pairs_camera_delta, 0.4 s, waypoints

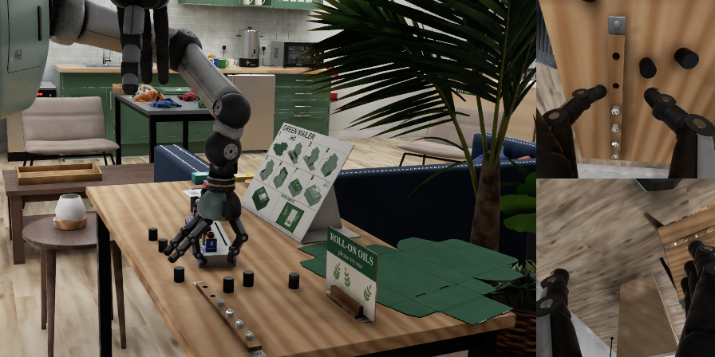R -164 -131 846, -4 97 22, -5 -22 97, 126, tips 0 -75 145, 23 74 147, 0 74 147, -23 74 147. L -108 166 1407, -7 98 20, 93 -1 37, 42, tips 0 30 145, 23 -102 130, 0 -29 146, -23 -102 130. Base. Camera 566, 3 -97 -22

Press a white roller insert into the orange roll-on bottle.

R: position x=+0 y=+1 z=-1 rotation rx=+0.1 ry=+0.0 rz=+0.0 thumb thumb_x=+0 thumb_y=+0 thumb_z=+0 index index_x=+0 index_y=+0 index_z=+0 middle middle_x=+0 middle_y=+0 middle_z=+0 ring ring_x=+0 ring_y=+0 ring_z=+0 | L: position x=+13 y=+44 z=-73 rotation rx=+0.2 ry=-1.8 rz=-0.6 grip=+1 thumb thumb_x=+0 thumb_y=+0 thumb_z=+0 index index_x=+0 index_y=+0 index_z=+0 middle middle_x=+0 middle_y=+1 middle_z=+0 ring ring_x=+0 ring_y=-1 ring_z=-1 | base forward=+0 left=+0 turn_left=+0.0
